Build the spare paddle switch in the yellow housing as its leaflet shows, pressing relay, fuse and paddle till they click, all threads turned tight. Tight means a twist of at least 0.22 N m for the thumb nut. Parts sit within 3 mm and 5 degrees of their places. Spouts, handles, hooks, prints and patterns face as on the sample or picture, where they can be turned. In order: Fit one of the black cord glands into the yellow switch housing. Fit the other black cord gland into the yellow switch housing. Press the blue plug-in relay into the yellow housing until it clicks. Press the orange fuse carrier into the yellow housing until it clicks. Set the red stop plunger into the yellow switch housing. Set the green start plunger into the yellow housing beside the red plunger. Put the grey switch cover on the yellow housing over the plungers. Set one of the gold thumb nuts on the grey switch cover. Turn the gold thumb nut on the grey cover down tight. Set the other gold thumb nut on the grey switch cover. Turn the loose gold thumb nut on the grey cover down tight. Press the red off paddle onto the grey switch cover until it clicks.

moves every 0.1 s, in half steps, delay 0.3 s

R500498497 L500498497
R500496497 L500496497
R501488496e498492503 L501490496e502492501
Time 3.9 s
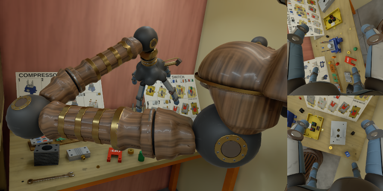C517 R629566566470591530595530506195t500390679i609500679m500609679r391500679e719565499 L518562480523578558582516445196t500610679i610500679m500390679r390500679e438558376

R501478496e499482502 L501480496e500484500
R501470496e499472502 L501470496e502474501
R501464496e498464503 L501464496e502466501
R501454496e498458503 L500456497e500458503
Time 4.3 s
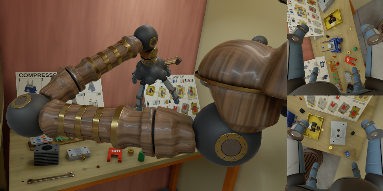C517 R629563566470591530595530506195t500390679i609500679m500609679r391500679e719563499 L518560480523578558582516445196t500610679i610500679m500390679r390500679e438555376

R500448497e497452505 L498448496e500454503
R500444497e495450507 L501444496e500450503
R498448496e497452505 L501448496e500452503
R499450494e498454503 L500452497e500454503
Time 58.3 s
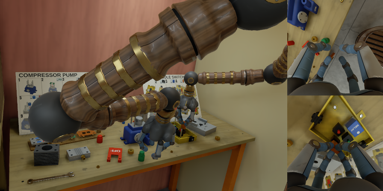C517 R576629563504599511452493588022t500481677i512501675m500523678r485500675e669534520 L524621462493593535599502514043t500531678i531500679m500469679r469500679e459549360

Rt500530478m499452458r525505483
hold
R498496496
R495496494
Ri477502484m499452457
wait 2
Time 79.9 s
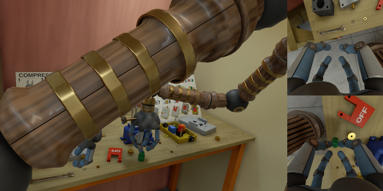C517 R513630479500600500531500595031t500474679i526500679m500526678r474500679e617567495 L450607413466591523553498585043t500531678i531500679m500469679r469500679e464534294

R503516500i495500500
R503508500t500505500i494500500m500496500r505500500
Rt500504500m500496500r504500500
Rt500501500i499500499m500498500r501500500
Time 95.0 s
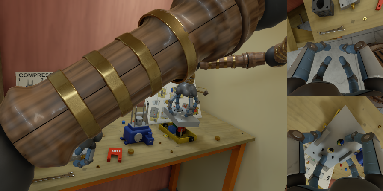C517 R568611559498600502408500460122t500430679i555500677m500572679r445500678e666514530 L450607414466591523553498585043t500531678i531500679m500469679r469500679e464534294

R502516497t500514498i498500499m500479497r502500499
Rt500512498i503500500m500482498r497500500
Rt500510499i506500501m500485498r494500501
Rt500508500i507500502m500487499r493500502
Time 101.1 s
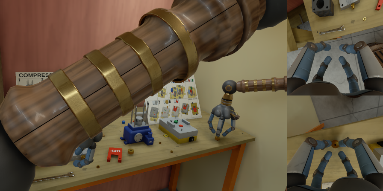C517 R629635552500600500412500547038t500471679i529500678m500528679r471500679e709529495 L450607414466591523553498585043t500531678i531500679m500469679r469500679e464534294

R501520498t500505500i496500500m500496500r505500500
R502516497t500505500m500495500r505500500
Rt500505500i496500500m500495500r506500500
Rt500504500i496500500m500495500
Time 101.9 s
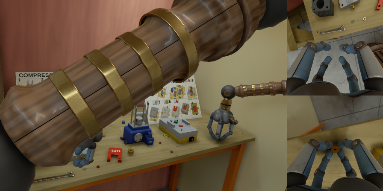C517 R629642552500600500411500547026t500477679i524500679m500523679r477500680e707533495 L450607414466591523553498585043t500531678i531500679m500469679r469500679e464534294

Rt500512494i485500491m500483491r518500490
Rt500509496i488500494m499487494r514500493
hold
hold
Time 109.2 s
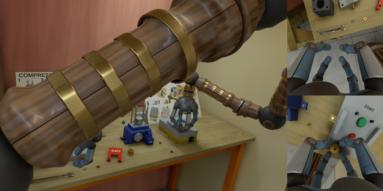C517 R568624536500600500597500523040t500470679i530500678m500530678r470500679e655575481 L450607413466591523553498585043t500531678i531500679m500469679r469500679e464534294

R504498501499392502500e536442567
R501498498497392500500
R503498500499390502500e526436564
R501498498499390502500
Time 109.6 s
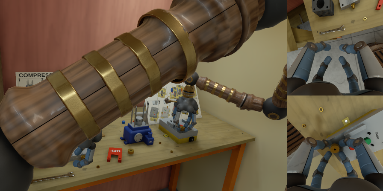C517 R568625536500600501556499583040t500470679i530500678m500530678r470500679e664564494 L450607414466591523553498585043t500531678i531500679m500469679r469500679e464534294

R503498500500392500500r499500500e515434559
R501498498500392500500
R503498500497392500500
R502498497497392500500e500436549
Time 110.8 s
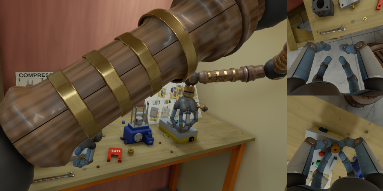C517 R569625536500600500402500481040t500470679i530500678m500530678r469500679e669527524 L450607414466591523553498585043t500531678i531500679m500469679r469500679e464534294

R502498497499400502500
R501498498499400502500e477452523
R501498498500400500500
R501498498500402500500
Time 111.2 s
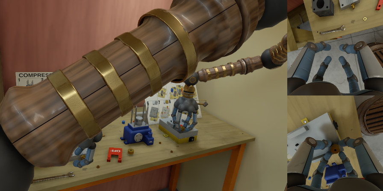C517 R569625536501600500444501417040t500470679i530500678m500530678r469500679e665515530 L450607414466591523553498585043t500531678i531500679m500469679r469500679e464534294

R501498498500402500500
R503498500500402500500t500503500i498500500m500498500r503500500
R502500497500400500500t500508500i493500500m500493500r508500500e471462514
R501500498500402500500t500506500i495500500m500495500r506500500
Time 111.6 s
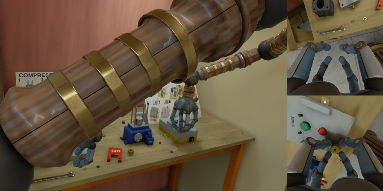C517 R569625535500600500517500401040t500470679i530500678m500530678r469500679e660505535 L450607414466591523553498585043t500531678i531500679m500469679r469500679e464534294

R503500500500416500500t500504498i494500498m500493498r507500497
R501500498500436500500t500507495i489500494m500489494r511500493
R502500497500482500500t500511494i484500491m500484491r516500491e490492503
R502498497499530502500
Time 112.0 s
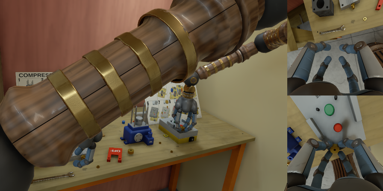C517 R569625536501600501580500440030t500476679i526500679m500526679r475500679e655497538 L450607414466591523553498585043t500531678i531500679m500469679r469500679e464534294

R504498498499566502500t500506497i492500496m499492496r509501496
R503498500500588500500i491501496
R503498500500598500500t500507496i489501495m499490495r511500494e517536490
R503498500500600500500t500509495i488501493m499488493r514500492
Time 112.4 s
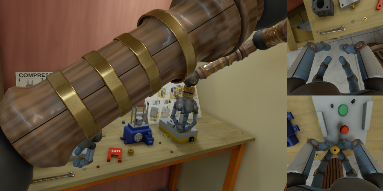C517 R569626536500600500585500448023t500478677i521499676m501521676r478500676e655497537 L450607414466591523553498585043t500531678i531500679m500469679r469500679e464534294

R503498500500600500500
R501498498500600500500i488500494
R504498498500600500500r513499493
R504498498501598498500e513544482
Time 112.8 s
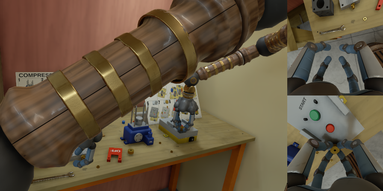C517 R569626536500600500537500407023t500478677i521500676m500521676r478500677e659503535 L450607413466591523553498585043t500531678i531500679m500469679r469500679e464534294

R503498500501600498500
R503498500500602500500e512546479
R503498500500602500500
R503498500500604500500
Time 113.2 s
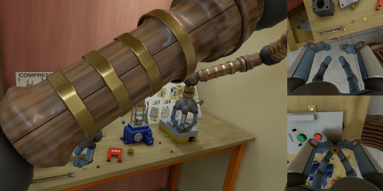C517 R569626535500600500454500411023t500478677i521500676m500521676r478500677e665516530 L450607414466591523553498585043t500531678i531500679m500469679r469500679e464534294

R503498500500604500500
R504498498500604500500e506552470
R504498498501604498500
R503498500501604498500
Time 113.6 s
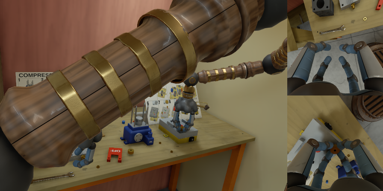C517 R568626535500600499405500470023t500479677i521500676m500522676r478500677e669528523 L450607414466591523553498585043t500531678i531500679m500469679r469500679e464534294

R503498500500604500500t500507496i488500493m498486493
R504498498502606501500e498560457
R504498498503608500500
R503498500501608498500
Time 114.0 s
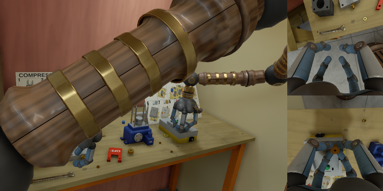C517 R568626535500600499407500538023t500479677i521500676m500522676r478500677e670537518 L450607414466591523553498585043t500531678i531500679m500469679r469500679e464534294

R503498500500608500500e484560450
R504498498500610500500i487500493m498487493
R504498498500610500500e476560444
R504498498501610498500
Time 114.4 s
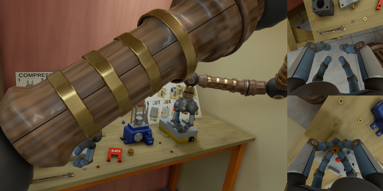C517 R568626536500600500464500593023t500478677i521500676m500521676r478500676e669551507 L450607414466591523553498585043t500531678i531500679m500469679r469500679e464534294

R504498498501610498500r512499494e463556442
R504498498501608498500t500504498i494500497m499494497r506500497
R502498497501608498500t500501500i500501500m500501500r500501500e455550442
R502496497503594500500t500499500i501501500r499500500
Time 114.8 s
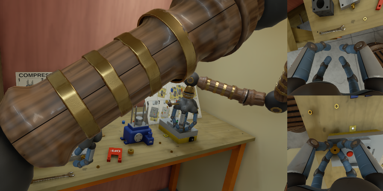C517 R568626536500600499554501584023t500478677i521499676m501521676r479500676e662567490 L450607414466591523553498585043t500531678i531500679m500469679r469500679e464534294

R501496498503572500500i501501500m500502500r498500500e466526464
R503496500501544498500t500498500i502501500m500502500r498500500
R503498500501518498500t500499499i501501499m500502500r498500500
Rt500499499
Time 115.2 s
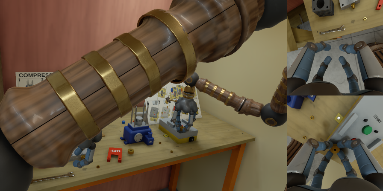C517 R569626535500600500597501524027t500476678i524499677m501522676r477500677e654577479 L450607413466591523553498585043t500531678i531500679m500469679r469500679e464534294

hold
hold
R501498498500484500500
R501498498499462502500e516484526
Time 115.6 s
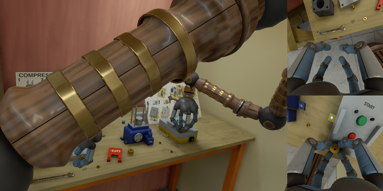C517 R569626535500600500599500511031t500474677i525500676m501524676r475500677e653577478 L450607414466591523553498585043t500531678i531500679m500469679r469500679e464534294

R503498500499434502500
R503498500500408500500m500501500r499500500e539460556
R503500500500396500500t500499501i502500501m499503501r498500501
R502500501499392502500t500498501r497500501e539442566
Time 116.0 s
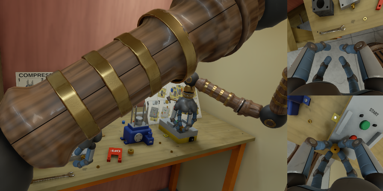C517 R569625535500600500595500530031t500474677i525500676m501524676r475500677e655576480 L450607413466591523553498585043t500531678i531500679m500469679r469500679e464534294

R503498500499390502500
R503496500499390502500t500498501i502500501m500502501r498500501e527436566
R501498498497392500500i503500502m500503502r498500501
R503498500497392500500t500498501r498500501e515436562
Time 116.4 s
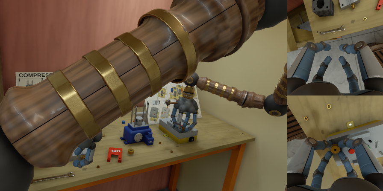C517 R569626536500600501535499594035t500472678i527500677m500527677r473500678e665562496 L450607414466591523553498585043t500531678i531500679m500469679r469500679e464534294

R503498500499390502500i502500501m500502501
R502498501499390502500r498500500e506434553
R501496498500392500500r499500500
R501496498500396500500
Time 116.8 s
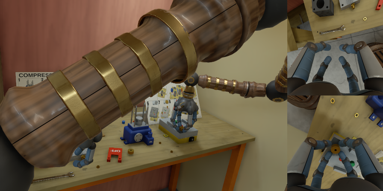C517 R569626535500600500454500589039t500470679i529500679m500529679r471500679e670549509 L450607414466591523553498585043t500531678i531500679m500469679r469500679e464534294

R501498498499396502500e493438544
R501498498499396502500
R503498500500396500500
R501498498500396500500
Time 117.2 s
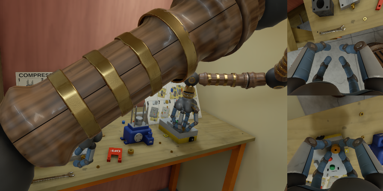C517 R569626535500600500407500538040t500470679i530500679m500530679r470500679e670538516 L450607414466591523553498585043t500531678i531500679m500469679r469500679e464534294

R501498498500396500500e480444535
R501498498500396500500
R501498498498398499500
R501498498498400499500
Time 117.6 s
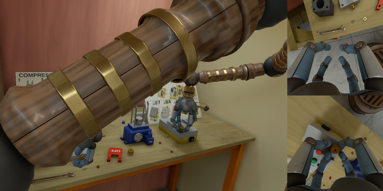C517 R569626536500600500413500451040t500470679i530500679m500530679r470500679e667522527 L450607414466591523553498585043t500531678i531500679m500469679r469500679e464534294

R501498498500400500500e477450523
R504498498500400500500
R503498500500400500500
R501498498500402500500
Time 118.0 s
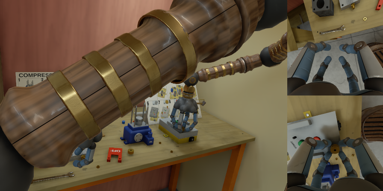C517 R569626535501600500472500404040t500470679i530500679m500530679r470500679e663511532 L450607414466591523553498585043t500531678i531500679m500469679r469500679e464534294

R501498498500402500500m500499500e471458517
R501498498499400502500t500506500i494500500m500494500r505500500
R501498498499400502500t500511500i489500500m500489500r511500500
R503500500500410500500t500504499i494500498m500494498r506500498
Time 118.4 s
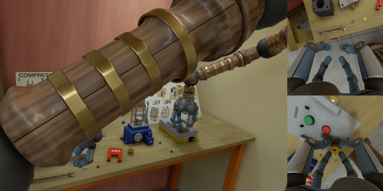C517 R569626535501600500545500411040t500470679i530500679m500530679r470500679e658501536 L450607414466591523553498585043t500531678i531500679m500469679r469500679e464534294

R501500498500428500500t500500499i498500500m500497500r502500500e474474509
R504500498500462500500t500503499i497500499m500497499r503500499
R501500498500510500500t500509497i489500496m500489496r511500496
R501500498500552500500t500514494i483500491m500483491r517500491
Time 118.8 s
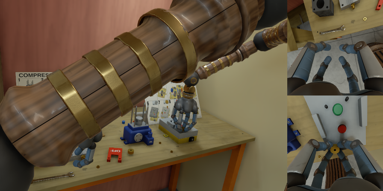C517 R569626536500600500591500458027t500475679i523500678m500522678r476500678e653494538 L450607414466591523553498585043t500531678i531500679m500469679r469500679e464534294

R503500500500582500500i483500491m500483491r517500491
R503500500500596500500t500514493i481500490m499481489r518500490e520538489
R504498498500600500500i482500490
R503498500500600500500t500513493
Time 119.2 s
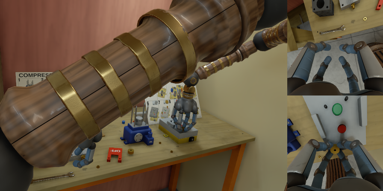C517 R569626536500600500574500433023t500478678i521500678m501521678r478500678e656498537 L450607414466591523553498585043t500531678i531500679m500469679r469500679e464534294

R503498500500600500500r518499490
R504498498500598500500e516542484
R503498500500598500500
R503498500501600498500
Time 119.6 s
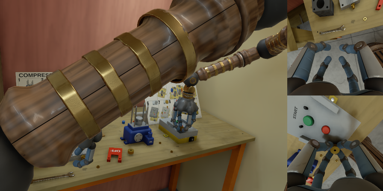C517 R569626535500600500507500400022t500479678i521500678m500521678r478500678e661507534 L450607414466591523553498585043t500531678i531500679m500469679r469500679e464534294

R503498500501602498500e515548479
R503500500500602500500
R503500500500604500500
R504498498500604500500e512552472
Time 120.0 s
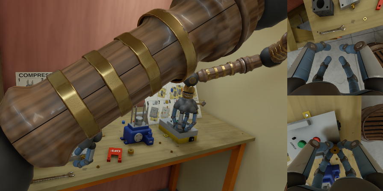C517 R568626535501600500436500423022t500479678i521501678m500521678r478500678e665517529 L450607413466591523553498585043t500531678i531500679m500469679r469500679e464534294

R504498498502604501500
R503500500501604498500
R504498498500604500500e501556467
R504498498500604500500
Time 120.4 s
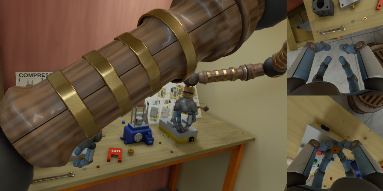C517 R568626535500600499402500481023t500479678i521501678m500521678r478501678e668526524 L450607414466591523553498585043t500531678i531500679m500469679r469500679e464534294

R504500498500604500500
R504498498501606498500e494560457
R504498498501610498500
R504500498500610500500e487562449
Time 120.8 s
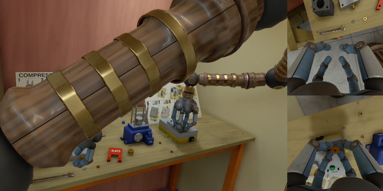C517 R568626535499600499424500565022t500479678i521501678m500521678r479501678e670542514 L450607414466591523553498585043t500531678i531500679m500469679r469500679e464534294

R504498498500610500500
R504498498501610498500t500513493i482501490r517498491
R504500498501608498500e471560443
R504500498501608498500
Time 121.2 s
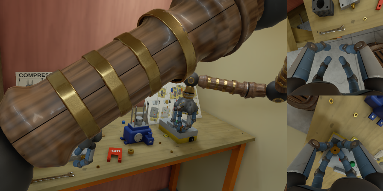C517 R568626536499600499497501600022t500479678i521500678m501521678r479501678e668556502 L450607414466591523553498585043t500531678i531500679m500469679r469500679e464534294

R504498498501610498500t500509496i488501494m499487494r511499495e463554442
R504498498501610498500t500502499i497500499m500497499r503500499
R504498498503602500500t500499500i501500500m500501500r499500500e459544444
R504498498503582500500i501500500m500502500
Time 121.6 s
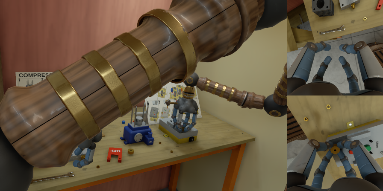C517 R568626535500600499564501577022t500479678i521500678m501521678r479500678e663566492 L450607413466591523553498585043t500531678i531500679m500469679r469500679e464534294

R503498500501556498500t500499499i501501499m499502499r498500499
R501498498500528500500t500499499i502501499m500503500r497500499
Rt500495499i505501499m500507500r493500500
Rt500494500i506501500m499507501r494500501
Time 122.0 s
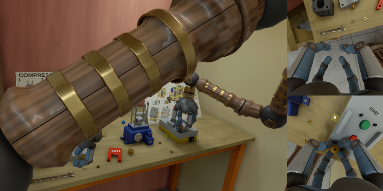C517 R569626535500600500599500514027t500475679i524499679m501523678r477500678e654577478 L450607413466591523553498585043t500531678i531500679m500469679r469500679e464534294

Rt500496500
R503498500501492498500i502500501r498500501
R503498500500472500500e514484525
R500498500500446500500
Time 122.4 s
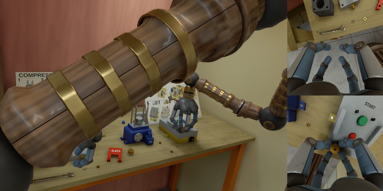C517 R569626535500600500599500511039t500470679i529500678m501529679r472500678e653577477 L450607414466591523553498585043t500531678i531500679m500469679r469500679e464534294

R502500501500418500500e534464553
R503500500500398500500
R503498500499392502500e542444566
R503498500499390502500
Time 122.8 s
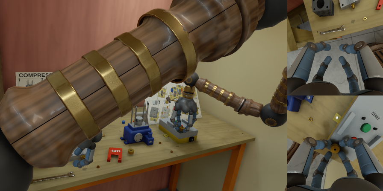C517 R568626535500600500592499539040t500470678i530500679m500530679r471500679e656575481 L450607413466591523553498585043t500531678i531500679m500469679r469500679e464534294

R503498500499390502500e530438565
R501498498497392500500
R503496500497392500500e517434563
R501498498499390502500
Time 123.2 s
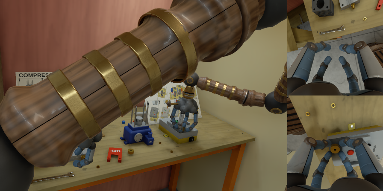C517 R569626536500600501533499594040t500470678i530500679m500530679r471500679e665563495 L450607414466591523553498585043t500531678i531500679m500469679r469500679e464534294

R501498498499390502500
R501498498500392500500e502434553
R503498500500394500500
R503498500498396499500
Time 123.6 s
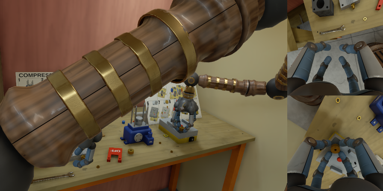C517 R569626535500600500452500588040t500470678i530500679m500530679r471500679e669549508 L450607414466591523553498585043t500531678i531500679m500469679r469500679e464534294

R501498498497396500500e490440542
R501498498499396502500
R501498498500396500500
R501498498500396500500
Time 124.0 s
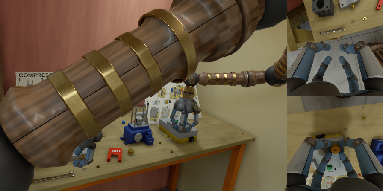C517 R569626535500600500404500526040t500470678i530500679m500530679r471501679e670536518 L450607414466591523553498585043t500531678i531500679m500469679r469500679e464534294

R503498500500396500500e480442532
R501498498500396500500
R501496498500398500500
R501498498500400500500
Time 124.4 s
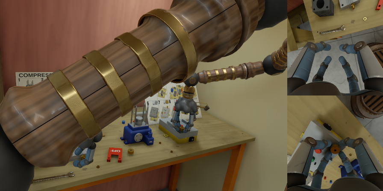C517 R569626535500600500419500441040t500470678i530500679m500530679r471501679e667520528 L450607414466591523553498585043t500531678i531500679m500469679r469500679e464534294

R503498500500402500500
R501498498500402500500e473456520
R501498498500400500500
R502498497498400499500
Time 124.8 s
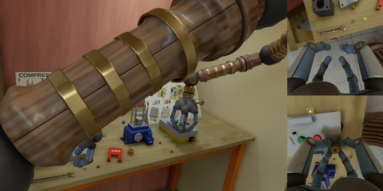C517 R569626536500600500474500403040t500470678i530500679m500530679r471501679e663512532 L450607414466591523553498585043t500531678i531500679m500469679r469500679e464534294

R501498498500402500500t500503500i496500500m500496500r504499500e472460515
R501498498500402500500t500509500i490500500m500490500r509499500
R504498498500404500500t500501500i497500499m500497499r502500499
R501500498500420500500t500505498i491500496m500491496r509500496
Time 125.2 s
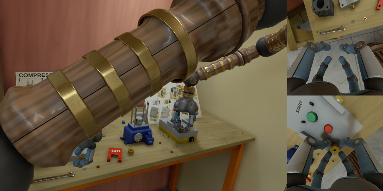C517 R569626535501600500547500412040t500470678i530500679m500530679r471500679e658502536 L450607414466591523553498585043t500531678i531500679m500469679r469500679e464534294

R503502500500444500500t500499500i496500500m500496500r504500500
R501500498499490502500t500503499i495500499m500495499r505500499e492498501
R503500500500536500500t500507497i489499495m500490495r511501495
R503500500500572500500t500512494i482500490m500483490r517500490
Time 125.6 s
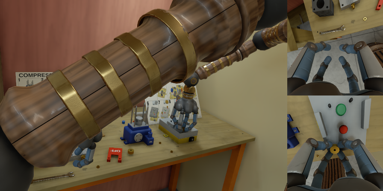C517 R569626536500600501593500462026t500476678i522501678m500522678r477499678e653494538 L450607414466591523553498585043t500531678i531500679m500469679r469500679e464534294

R501500498500592500500i483501490
R503498500500600500500e520536489
R503498500500600500500
R503498500500600500500
